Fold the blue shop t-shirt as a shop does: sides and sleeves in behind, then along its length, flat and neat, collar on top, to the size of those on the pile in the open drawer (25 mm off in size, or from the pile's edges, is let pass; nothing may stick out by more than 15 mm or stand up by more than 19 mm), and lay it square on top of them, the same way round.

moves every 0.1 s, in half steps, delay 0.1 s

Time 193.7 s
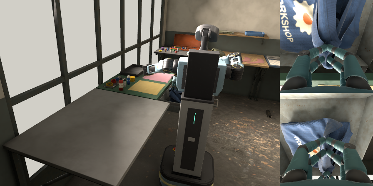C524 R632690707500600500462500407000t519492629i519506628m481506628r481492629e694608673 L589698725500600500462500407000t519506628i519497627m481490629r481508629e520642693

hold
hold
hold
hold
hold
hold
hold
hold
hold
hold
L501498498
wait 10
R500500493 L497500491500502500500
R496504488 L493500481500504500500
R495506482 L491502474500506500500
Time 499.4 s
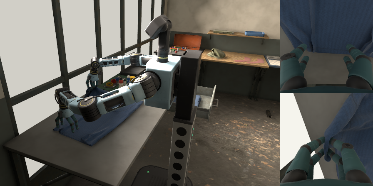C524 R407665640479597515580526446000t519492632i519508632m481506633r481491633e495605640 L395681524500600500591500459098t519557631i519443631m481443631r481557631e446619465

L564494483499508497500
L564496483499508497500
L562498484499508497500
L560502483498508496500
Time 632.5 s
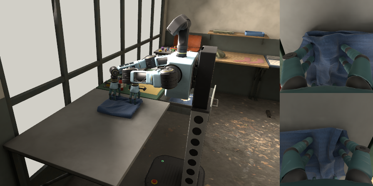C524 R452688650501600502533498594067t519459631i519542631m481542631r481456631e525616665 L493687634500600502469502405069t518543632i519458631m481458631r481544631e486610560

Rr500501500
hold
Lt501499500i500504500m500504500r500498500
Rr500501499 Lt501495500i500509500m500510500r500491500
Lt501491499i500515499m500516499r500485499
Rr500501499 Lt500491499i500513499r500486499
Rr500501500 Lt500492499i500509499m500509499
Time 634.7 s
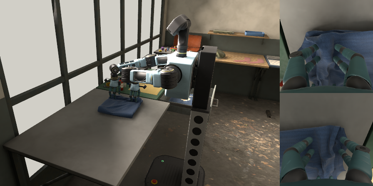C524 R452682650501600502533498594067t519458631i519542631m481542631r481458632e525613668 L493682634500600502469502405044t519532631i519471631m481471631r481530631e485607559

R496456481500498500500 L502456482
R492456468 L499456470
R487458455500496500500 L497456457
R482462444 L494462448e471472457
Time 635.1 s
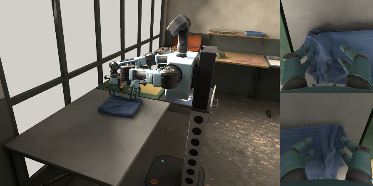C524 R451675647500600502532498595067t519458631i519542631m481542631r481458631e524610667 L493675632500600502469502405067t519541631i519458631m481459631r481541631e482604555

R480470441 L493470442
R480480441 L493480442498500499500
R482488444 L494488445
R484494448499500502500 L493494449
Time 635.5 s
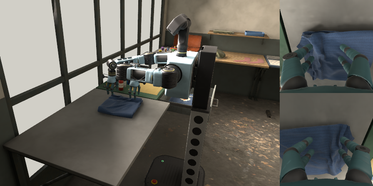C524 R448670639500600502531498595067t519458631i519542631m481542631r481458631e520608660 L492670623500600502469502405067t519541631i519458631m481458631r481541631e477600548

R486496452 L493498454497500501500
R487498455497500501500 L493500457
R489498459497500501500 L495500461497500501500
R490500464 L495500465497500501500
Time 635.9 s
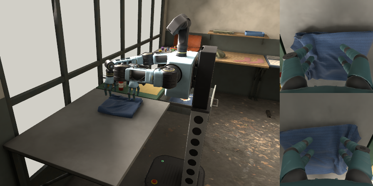C524 R445670631500600501531499595067t519458631i519542631m481542631r481458631e517608654 L491670616500600501469501405067t519541631i519458631m481458631r481542631e475600542

R491500470 L496498471
R496500481499500502500
L500498490
hold
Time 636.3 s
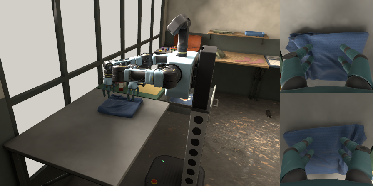C524 R443670627500600500531500595067t519458631i519542631m481542631r481458631e516608651 L490670612500600501469501405067t519541631i519458631m481458631r481542631e474600539

hold
hold
hold
R503502499t500497500i500503500m500503500r500497500 L501504498t500503500i500497500m500497500r500503500
R503508499t500494500i500505500m500506500r500495500 L503510499t500506500i500494500m500494500r500506500
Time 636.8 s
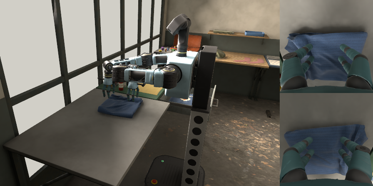C524 R443670627500600500531500595067t519458631i519542631m481542631r481458631e516608651 L490670612500600500469500405067t519542631i519458631m481458631r481542631e474600539

R503514499500498500500i500505500 L503516499
R503518499t500496500i500505500m500505500r500495500 L503520499500498500500t500505500i500494500m500494500r500506500
R503522499t500496500i500505500m500504500r500495500 L503522499t500504500
R503524499t500495500i500505500m500505500r500495500 L503526499t500506500i500494500m500494500r500506500
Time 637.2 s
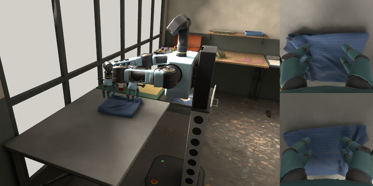C524 R443673627500600500531500595079t519452631i519548631m481548631r481452631e516609650 L490673612500600500469500405080t519548632i519452631m481452631r481548631e474601539

R504528498500498500500t500495500i500505500m500505500r500495500 L502528501i500496500
R504528498t500495500i500505500m500505500r500495500 L502530501t500505500i500494500m500494500r500506500e503512509
R503530499t500496500i500505500m500505500r500495500 L502530501500498500500i500496500e503512509
R503530499t500495500i500506500m500506500r500494500 L504530501t500505500i500495500m500495500r500505500e503510509
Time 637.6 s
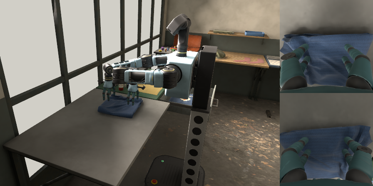C524 R444677627500600500530500595091t519446631i519553631m481553631r481447631e516612649 L490677612500600500470500405092t519554632i519446631m481446631r481554631e475603540

R503528499500498500500i500504500r500496500 L503528499
R503528499 L503528499
R503526499 L502526501
R503524499 L503524502500498500500
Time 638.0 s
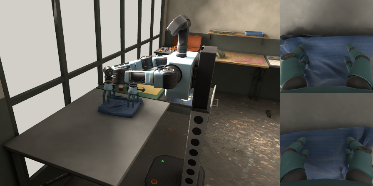C524 R443682627500600500529500596100t519442631i519558631m481558631r481442631e516614648 L490682612500600500471500404100t519559632i519442631m481442631r481558631e475605541

R503520499 L503522502
R504516501 L503518499
R503510499500498500500
R503506499 Li500501500m500502500r500499500
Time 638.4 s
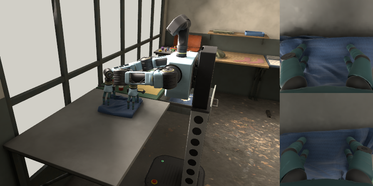C524 R444685627500600500529500596100t519442631i519558631m481559631r481442631e516615647 L490685613501600500471500404101t519559632i519442631m481442631r481558631e476607542

Lt500496500i500507501m500508501r500493501
Lt500493501i500513502m500513502r500488502
Lt500493501i500511502
Li500506500m500505500r500495500
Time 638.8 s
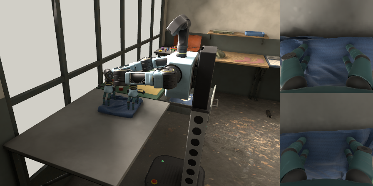C524 R443686627500600500528500596100t519442631i519558631m481559631r481442631e516615646 L490686612501600500471500404088t519554632i519450633m481451632r481550633e476607542

Lt500499499i500500499m500500499r500499499
Lr500501499
L502500501t500500499
Lt500499500
hold
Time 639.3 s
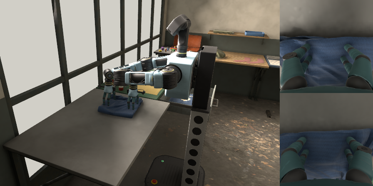C524 R443686627500600500528500596100t519442631i519558631m481559631r481442631e516615646 L490686613501600500471500404084t519552631i519452632m481452632r481548632e476607542

Lr500501499
hold
Lm500499500
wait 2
Li500499499
hold
R503500499 L503502499
L503504499
R504502498 L503506499
hold
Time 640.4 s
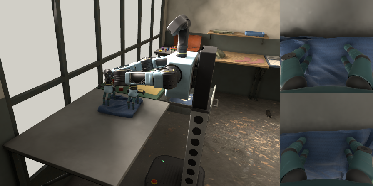C524 R443686627500600500528500596100t519442631i519558631m481559631r481442631e516616646 L491686613501600500471500404084t519551631i519451631m481452632r481549631e476607542

L500504500
L500504500
hold
R504500501
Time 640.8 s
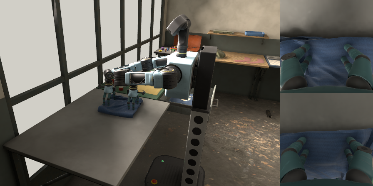C524 R444686627500600500528500596100t519442631i519558631m481559631r481442631e516616646 L490687613501600500471500404084t519551631i519451631m481452632r481549631e476608542

hold
R503502499
L501502498
hold
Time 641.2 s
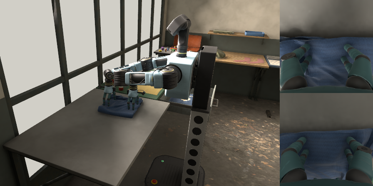C524 R444687627500600500528500596100t519442631i519558631m481559631r481442631e516616646 L490687613501600500471500404084t519551631i519451631m481452632r481549631e476608542

hold
R503500499 L503502499
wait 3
Rt499501500
hold
hold
Rt500500501
R503502502 L500502500499500502500
R503504502502502501500 L500504500
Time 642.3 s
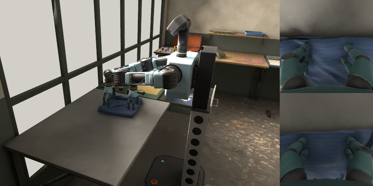C524 R444687627500600500528500596100t518442632i519558631m481559631r481442631e516616646 L490688613500600500471500404084t519551631i519451631m481452632r481549631e476608542

hold
hold
Rt501500500
Rt501500499
R504502501499502502500 L502502497500502500500
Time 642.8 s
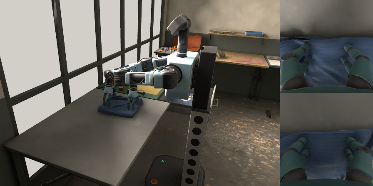C524 R444688627500600501529500596100t519442631i519558631m481559631r481442631e516616646 L490688613500600500471500404084t519551631i519451631m481452632r481549631e476608542

R508502503499506502500 L503502492500506500500
R509502504500510500500 L503504488500510500500
R513500506500514500500 L504502483500512500500
R515500506500516500500m500499500 L503502481500516500500
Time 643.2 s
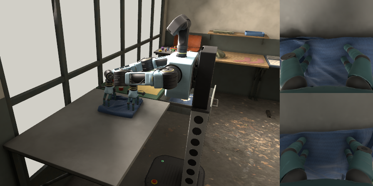C524 R444688627499600500533500594100t519442631i519558631m481559631r481442631e517617648 L491688612500600500468500405084t519551631i519451631m481451632r481549631e475608541

R517500507500518500500 L504502476499518502500
R519502508500518500500 L504502476499520502500
R519502508500520500500t500501501 L503502473499522502500
R520502509500522500500 L505502472498522499500
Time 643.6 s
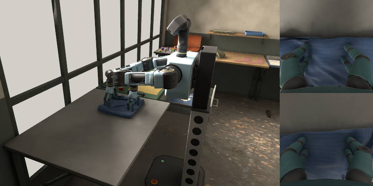C524 R447688629499600500542500591100t519442631i519558631m481558631r481442631e519617652 L491688608499600500458500409084t519551631i519450631m481451632r481549631e474607538

R522502507500524500500 L503504471498524499500
R523502508498524499500m500500499 L503502471498524499500
R524502507498524499500t499501500 L503502471498524499500
R524502507498524499500 L503502471498526499500
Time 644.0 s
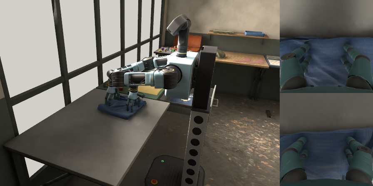C524 R450688630499600500553500585100t519442631i519558631m481558631r481442631e521617657 L491688604500600500447500415084t519551631i519450631m481451632r481549631e473606535

R526502508500524500500r500500501 L501504469500526500500
R527502506500524500500 L500504471500526500500
R527502506501524498500m500500501 L499502473500524500500
R525502505501524498500i500501500 L500502476497522501500
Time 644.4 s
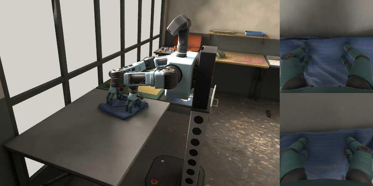C524 R454688631499600500564501577099t518442631i519558631m481558630r481441631e523618661 L491688600500600500436500423084t519551631i519450631m481451632r481549631e473606531

R524502504500522500500t501500500r500501500 L500502476497522501500
R521502505500520500500r500502500 L500504478498520499500
R521502505498518499500 L499504480500518500500
R519502503498516499500 L498502482500516500500
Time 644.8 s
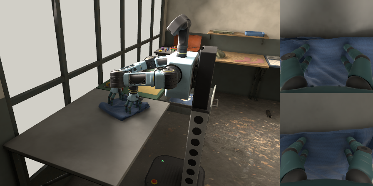C524 R457688632499600500572500569100t519442631i519558631m481558631r481442631e525618665 L491688597500600500428500430084t519551631i519450631m481451632r481549631e472605528

R518502502500514500500 L500502483500516500500
R513502502500510500500
L501504491
L502504494497504501500
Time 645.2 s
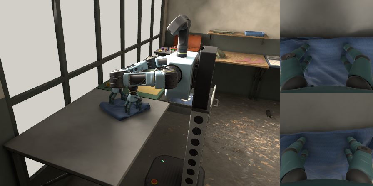C524 R459689632499600500576501565100t519442631i519558631m481558631r481442631e526618667 L490688595500600501424500435084t519551631i519450631m481451632r481549631e472605526

Ri500500499
Rm500499501
Rm500499501
R501502498m500499500 L501502498500500500500
Rr500502500
Ri500500501
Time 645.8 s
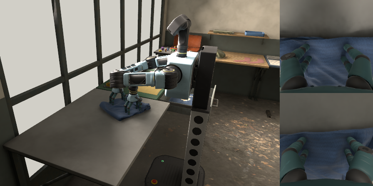C524 R459689632499600500577500564100t519442631i519558630m481558631r481442631e526618667 L490688595500600500424500436084t519551631i519450631m481451632r481549631e472605527

Rt499500500
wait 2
Rr500501500
R503502499500502500500 L501504496500502500500
R507504497501506498500t501500499 L501504491500506500500
R511504498499510497500 L500504486498510499500
R516502498499512497500 L500504483498514499500
